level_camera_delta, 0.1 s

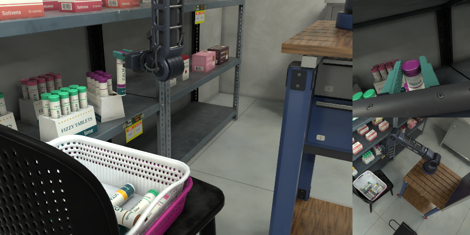R -195 213 1160, -75 -7 65, 66 -1 75, 32. Camera 945, 0 36 93, 100 1 0

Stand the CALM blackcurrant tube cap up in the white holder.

R475503527504500505491
